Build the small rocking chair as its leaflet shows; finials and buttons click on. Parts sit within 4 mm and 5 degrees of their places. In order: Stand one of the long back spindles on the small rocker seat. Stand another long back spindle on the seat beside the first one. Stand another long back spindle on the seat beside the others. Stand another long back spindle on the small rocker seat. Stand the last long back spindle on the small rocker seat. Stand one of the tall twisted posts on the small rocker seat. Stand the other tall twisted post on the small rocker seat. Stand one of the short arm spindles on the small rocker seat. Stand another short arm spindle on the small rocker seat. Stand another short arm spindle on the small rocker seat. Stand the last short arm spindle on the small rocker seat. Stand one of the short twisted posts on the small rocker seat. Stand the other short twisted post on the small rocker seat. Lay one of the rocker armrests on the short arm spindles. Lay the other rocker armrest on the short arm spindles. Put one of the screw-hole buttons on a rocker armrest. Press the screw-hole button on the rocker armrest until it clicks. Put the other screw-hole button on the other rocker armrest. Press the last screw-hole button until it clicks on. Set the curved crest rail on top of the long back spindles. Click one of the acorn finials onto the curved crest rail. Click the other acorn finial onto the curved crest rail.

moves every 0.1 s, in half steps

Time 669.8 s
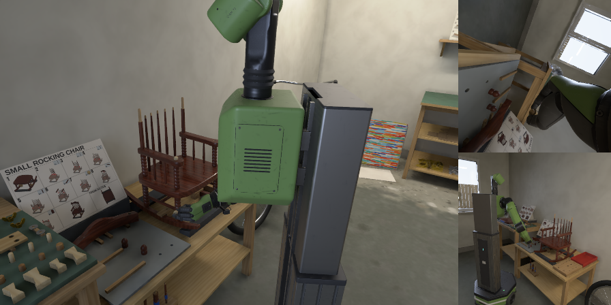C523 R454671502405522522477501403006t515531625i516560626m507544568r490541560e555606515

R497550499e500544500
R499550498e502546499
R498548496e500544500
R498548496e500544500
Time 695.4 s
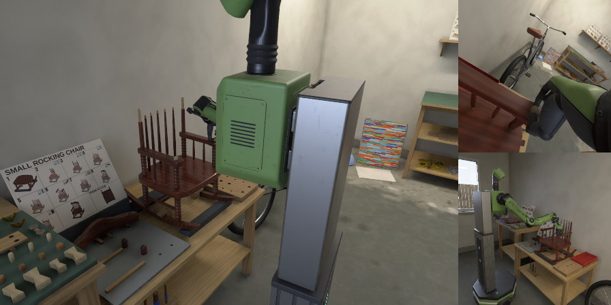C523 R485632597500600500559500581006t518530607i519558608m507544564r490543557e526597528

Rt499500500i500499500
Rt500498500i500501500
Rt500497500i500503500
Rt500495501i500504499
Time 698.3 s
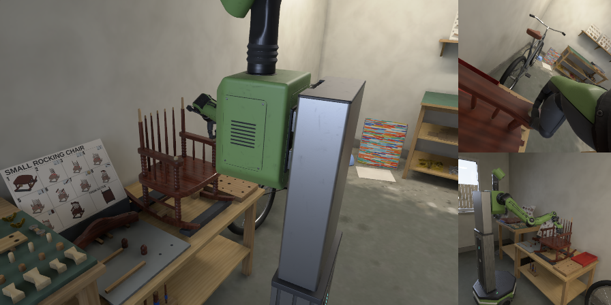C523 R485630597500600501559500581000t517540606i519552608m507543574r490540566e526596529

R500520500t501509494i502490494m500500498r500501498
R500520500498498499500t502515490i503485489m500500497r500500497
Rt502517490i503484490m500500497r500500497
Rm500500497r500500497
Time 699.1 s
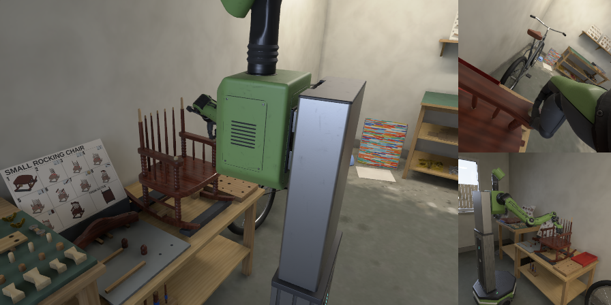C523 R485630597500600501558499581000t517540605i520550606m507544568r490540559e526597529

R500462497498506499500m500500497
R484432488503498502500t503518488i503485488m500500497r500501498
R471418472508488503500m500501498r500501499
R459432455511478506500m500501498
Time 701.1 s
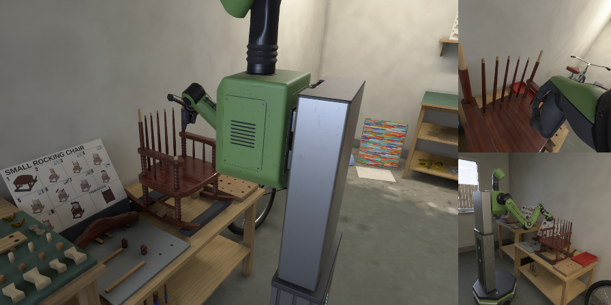C523 R454605562475596511504490599000t516541604i520550606m506544567r490542559e523607519

Rt502492514i499513516m499499521r500500501
Rt499468520i500541521m498523549r500499504
Rt497450515i503549514m499549553r500499506
Rt497458506i504539501m501560534r500499505
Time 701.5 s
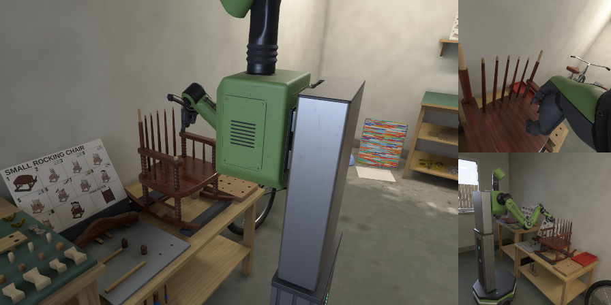C523 R454605562475596511504490599027t517523622i520578627m505552605r490541561e523607519

Rt500476499m502536510r500499504
Rt500490497i501509497m501520499r500500502
Rt500496499m500508499
Ri500502499
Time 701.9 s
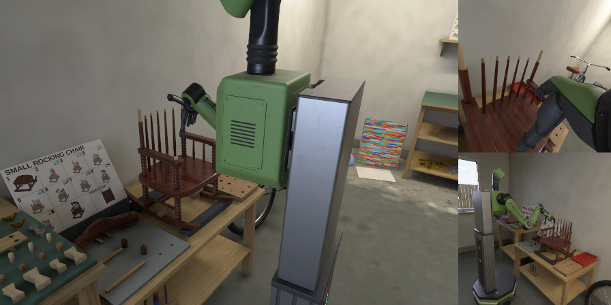C523 R454605562475596511504490599096t515488623i523605625m506603625r490540566e523607519

Rt500513502i500492501m500489500
Rt500517502i500489501
Rt500515501i501491500m500488500
Rt500510500m500488500
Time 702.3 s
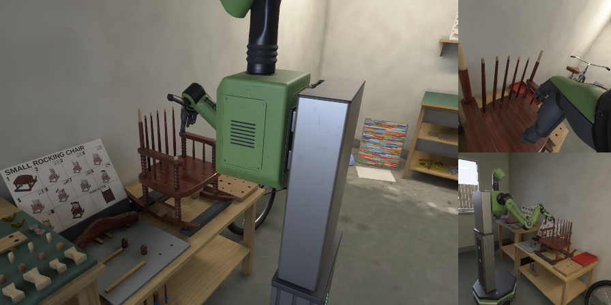C523 R454605562475596511504490599075t515503625i523592627m506594625r490540566e523607519

Rt500510500i500494499m500488500
Rt500506500i500491499m500495500
Rt500504500i500490500m500495500
Rt500502500i500501500m500498500
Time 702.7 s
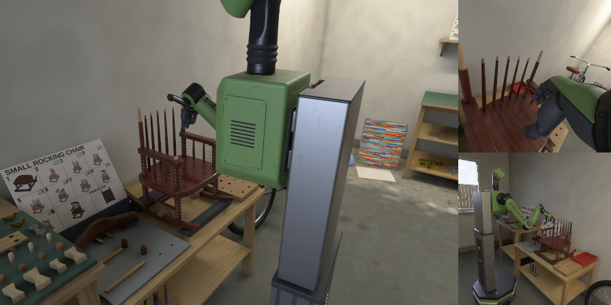C523 R454605562475596511504490599058t515511625i524583625m506584625r490540566e523607519

Rt501514499i499498500m500491499r500500498
Rt500502500i500498500m500498500r500500499
Rt501513498i500489499m500493499r500500498
Rt500494500i500498500m500503500r500500501
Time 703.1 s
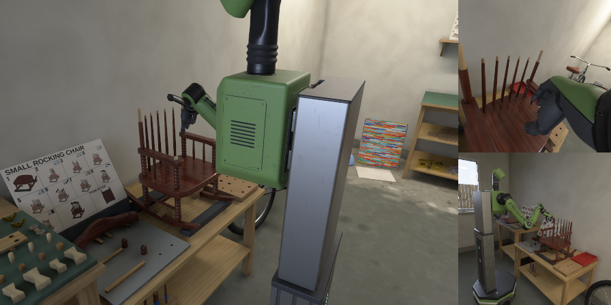C523 R454605562475596511504490599047t515518624i523582626m506578625r490540565e523607519

Ri500501500
hold
hold
hold
hold
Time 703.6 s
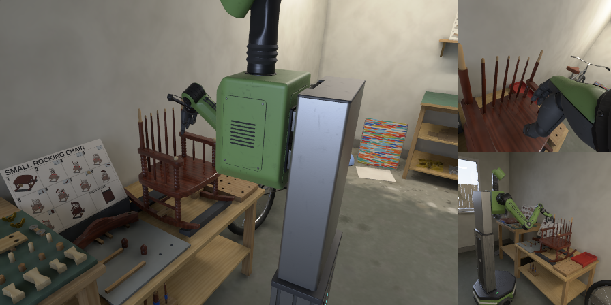C523 R454605562475596511504490599052t515513624i524581625m506580625r490540566e523607519

B500500502
B501500507
B501500515
B501500523
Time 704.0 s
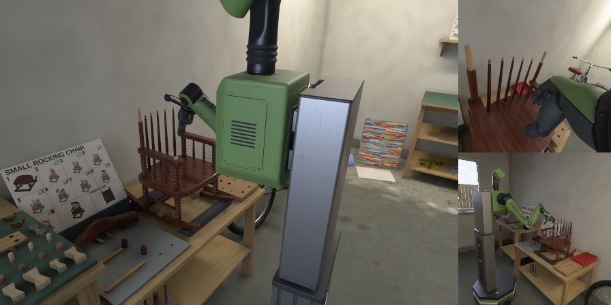C523 R451605561475596510502490599052t515513624i524581625m506580625r490540566e520607519

R497500497 B502500531
B503500538
B504500546
R497500500500500500500 B504500552
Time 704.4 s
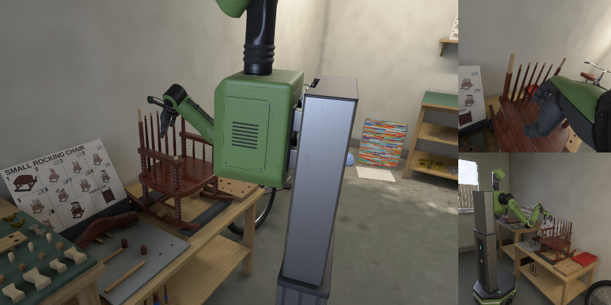C523 R431605550474596507489490599052t515513624i524581625m506580625r490540566e508607517

B504500558
B504500563
B505500568
B506500573
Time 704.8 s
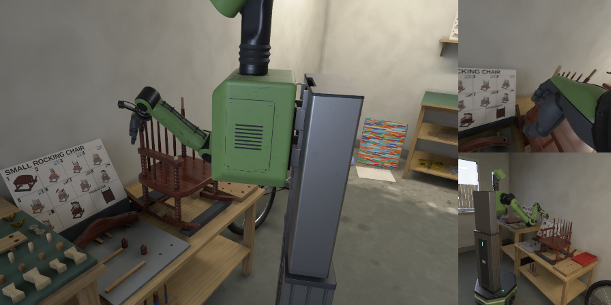C523 R406605529473596502470490595052t515513624i524581625m506580625r490540566e488607512

R499500498 B506500577
B506500580
B506500582
B506501584
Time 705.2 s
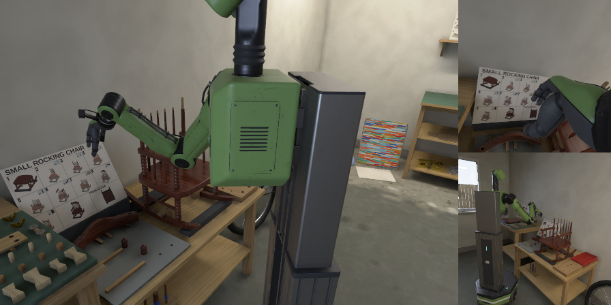C523 R380605497474596495449490585052t515513624i524581625m506580625r490540566e464607501

B506501585
R499500498 B506501585
B506501584
B506501583
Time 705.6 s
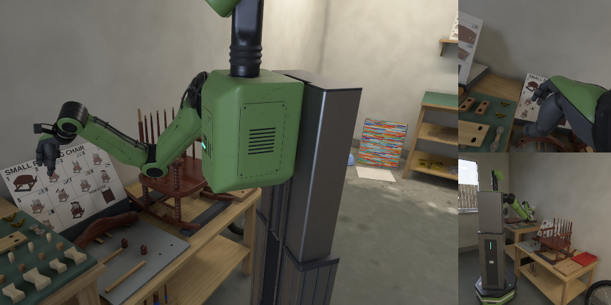C523 R362606458476596488429490570052t515513624i524581625m506580625r490540566e443607482

B506501581
B506500578
B506500574
B506500570
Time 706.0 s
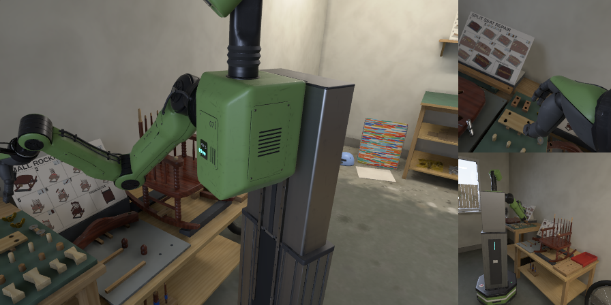C523 R355605419479596483415490551052t515513624i524581625m506580625r490540566e427607461

B505500566
B504500561
B504500554
B504500547
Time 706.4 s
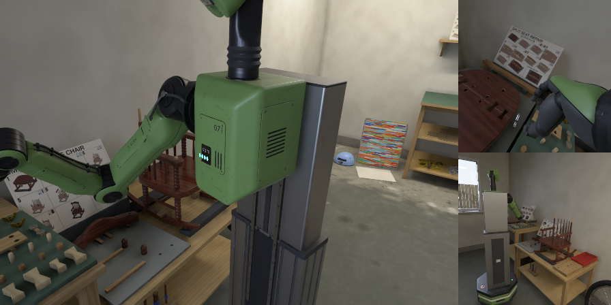C523 R355605389482596480407490536052t515513624i524581625m506580625r490540566e419607442

R499500502 B503500540
B502500534
B502500526
B501500518
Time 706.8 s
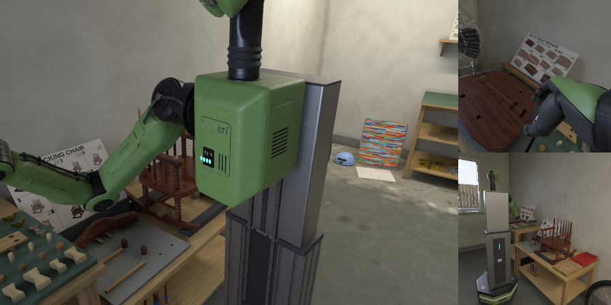C523 R357605374484596478404490527052t515513624i524581625m506580625r490540566e416607431

R502500501 B501500510
R501500503 B498500504
B489500501
B476500500
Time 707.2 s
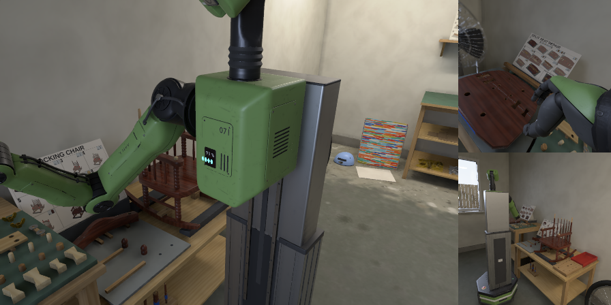C523 R359606373484596479404490526052t515513624i524581625m506580625r490540566e416607431

B462500501
B450500501
B442500502
B439500503
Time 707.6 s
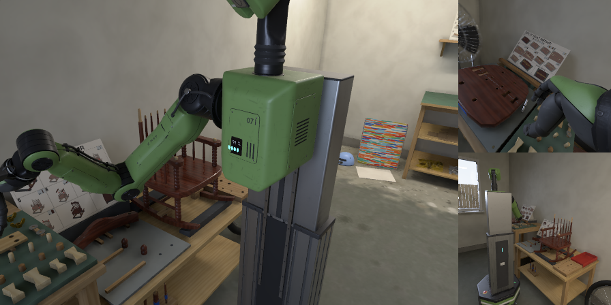C523 R374605390484596478404490525052t515513624i524581625m506580625r490540566e429607445

B440500503
B445500503
B452500503
B463500502
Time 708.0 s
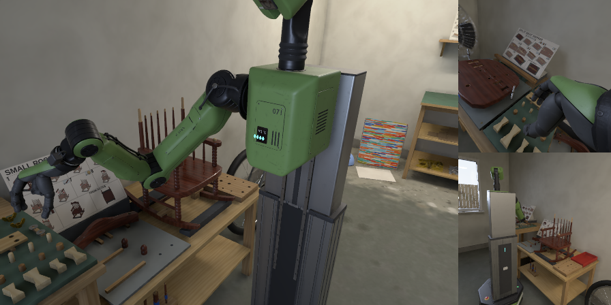C523 R389605407484596478404490524052t515513624i524581625m506580625r490540566e444607463

B476500501
B491500499
B499500491
B499500476
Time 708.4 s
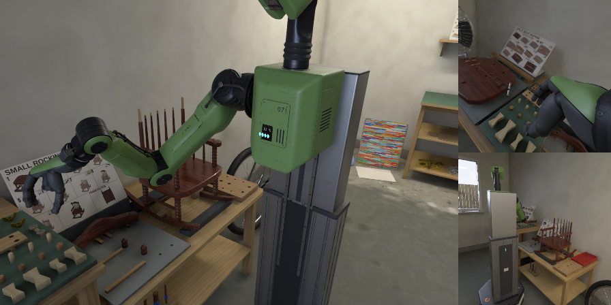C523 R390606412484596478404490526052t515513624i524581625m506580625r490540566e447607469

R499500502 B497500459
B496500445
B495500436
R500500500500500500500 B494500431
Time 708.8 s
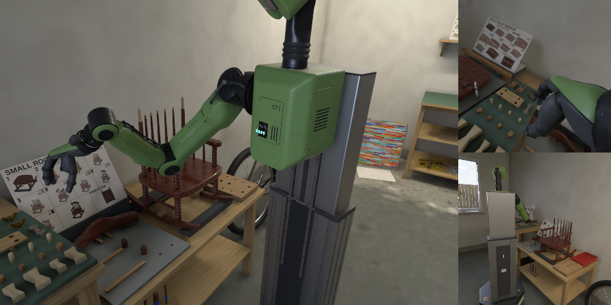C523 R387605441481596481410490542052t515513624i524581625m506580625r490540566e452607485

B494500429
R500500500 B495500432
B495500440
B496500451
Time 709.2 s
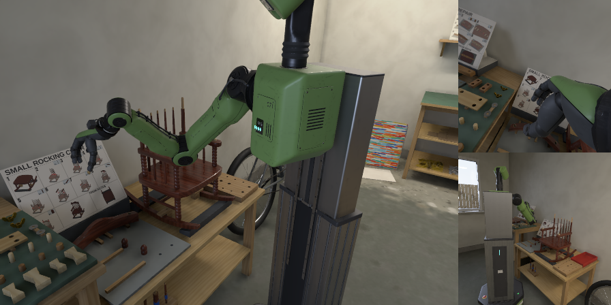C523 R389606474477596485419490558052t515513624i524581625m506580625r490540566e462607506

B497500465
B499500481
R498500496
hold
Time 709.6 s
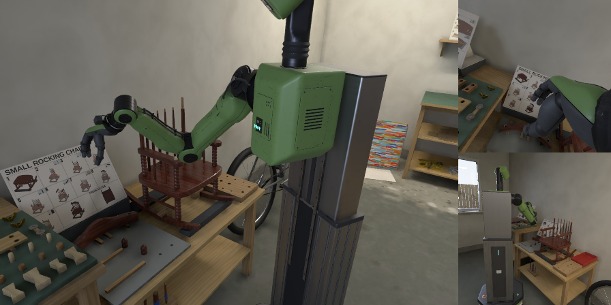C523 R390605482477596486422490562052t515513624i524581625m506580625r490540566e466607512

hold
hold
hold
R500500500
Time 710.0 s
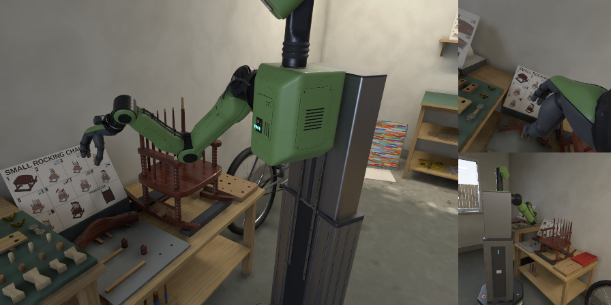C523 R390605482477596486422490562052t515513624i524581625m506580625r490540566e466607512

R500508498e500508500
R500522498e500522500
R500538500e502536500
R500550500e504544502
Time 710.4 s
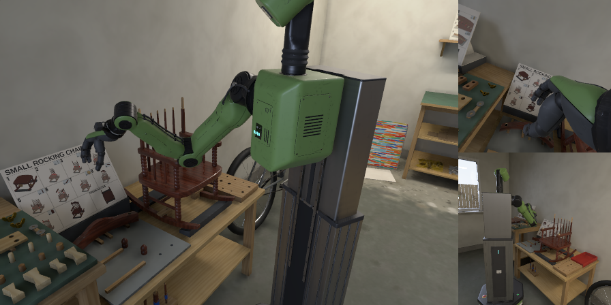C523 R390612482477596486422490562052t515513624i524581625m506580625r490540566e466611512

R500556500e506548502
R500550498e504546500
R500542498e500542500
R500538498e498542500
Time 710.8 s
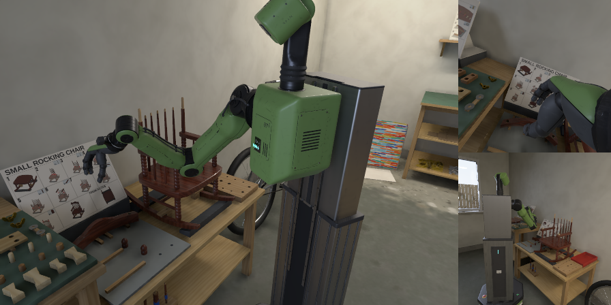C523 R390622482477596486422490562052t515513624i524581625m506580625r490540566e467621512

R500542500e500544500
R500544500e500544500
R500538500e496542498
R500522498e494530496
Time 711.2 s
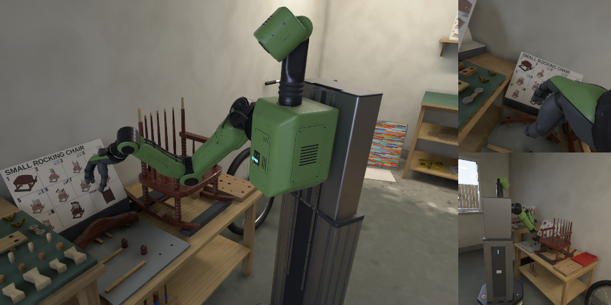C523 R390631482477596486422490562052t515513624i524581625m506580625r490540566e466631512

hold
hold
R502500500
hold
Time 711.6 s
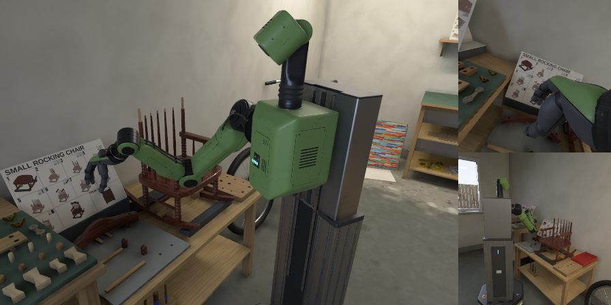C523 R390631482477596486422490562052t515513624i524581625m506580625r490540566e466632511

hold
R488522514504500496500
R473544529510500490500
R463562543512500486500
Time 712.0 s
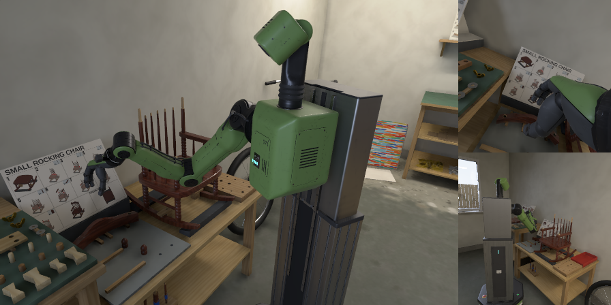C523 R387637486481598491422491562052t515513624i524581625m506580625r490540566e466632512

R457570551512500484500
R456576555512500484500
R458576557512498486500
R460578557510496488500
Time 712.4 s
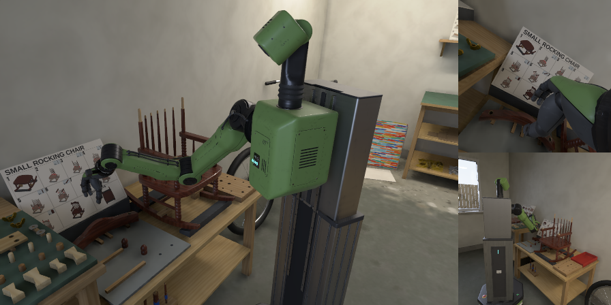C523 R378654498493600500420495560052t515513624i524581625m506580625r490540566e465631513

R462580557508496490500
R466580559508496492500
R470580557506496494500
R477584551504494498500
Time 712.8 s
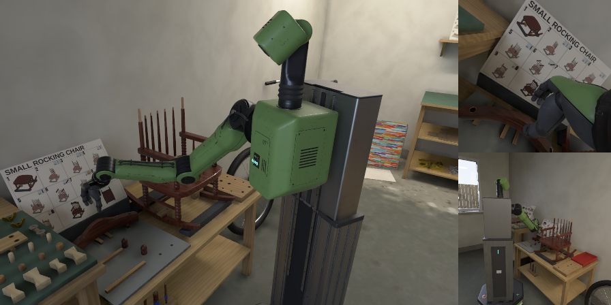C523 R371671510500600505418497558052t515513624i524581625m506580625r490540566e464630513

R483584544502494500500
R491572530500496500500
R496554514498498502500
R498528504498498502500
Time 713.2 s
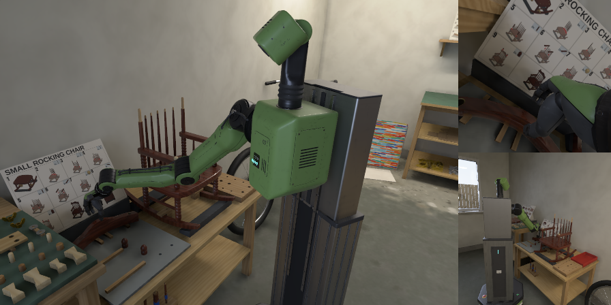C523 R369685515500600504417497555052t515513624i524581625m506580625r490540566e463630512

hold
R500500500
hold
R502502500
R500516500498500500500
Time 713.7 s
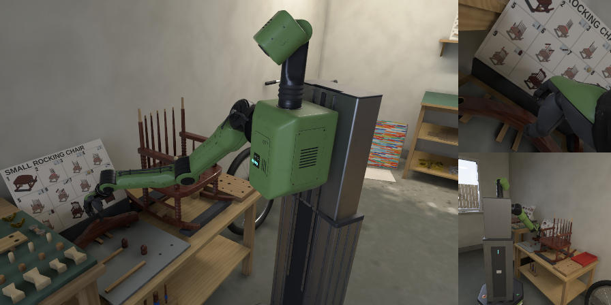C523 R369686515499600504417497555052t515513624i524581625m506580625r490540566e463630512

R500534500
R500544500496498500500
R500548500496498500500
R500544500496498500500
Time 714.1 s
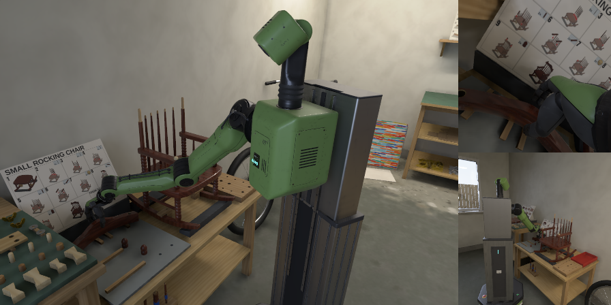C523 R369695515500600501416499554052t515513624i524581625m506580625r490540566e462630509

R500536500
R500518500498498500500
hold
R500500500500500500500
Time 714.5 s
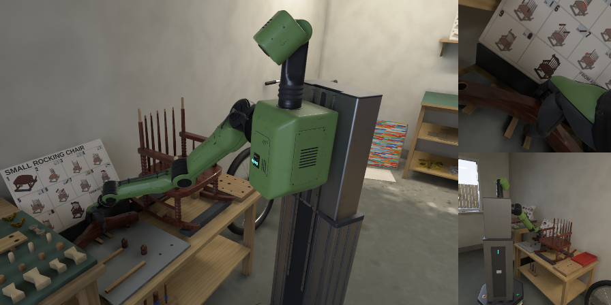C523 R369699515500600500415500553052t515513624i524581625m506580625r490540566e461630507

Rt500505500i500496500m500496500
Rt500506500i500495500
R500498500i500495500m500496501
Rt500504500i500495500m500496501
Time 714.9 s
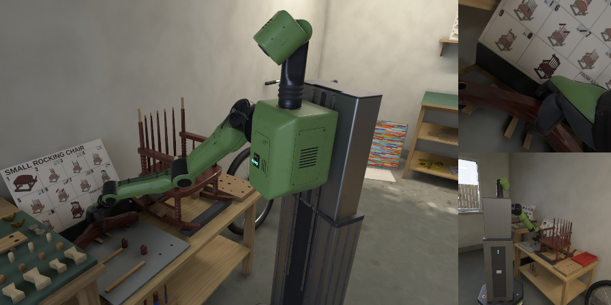C523 R369700515500600500415500553043t515518624i524576625m506577625r490540566e461630507

Rt500504500i500495500m500495500
Ri500495500m500494500
Rt500504500i500495500m500494500
Rt500504500i500495500m500495500
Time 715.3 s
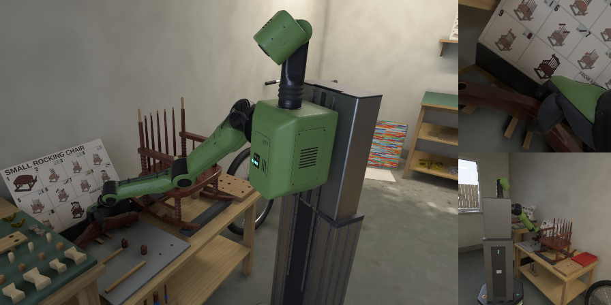C523 R369699515500600500416500554031t515523624i524569626m506569626r490540566e461630507

Rt500504500i500495500m500494500
Rt500504500i500494500m500494500
Rt499501500i500500499m500500499
Rt500512497i499494498m500495497r500500499
Rt502525492i498489496m500489495r500500497
